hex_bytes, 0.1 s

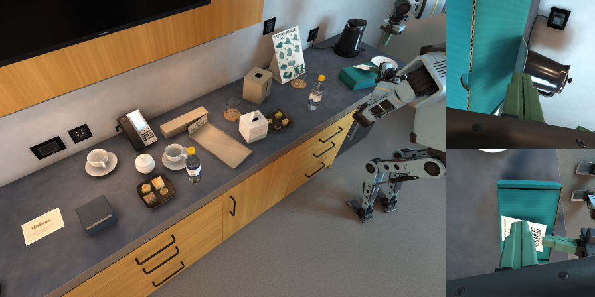R 969 844 1543, 1 100 0, 57 -1 -82, 0. L 906 963 1449, -32 33 89, -12 -94 31, 0. Base. Camera 1082, 0 76 65, 100 0 0

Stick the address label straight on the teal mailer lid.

800800800800800800FFF8057A87FF800800800FFF800800800
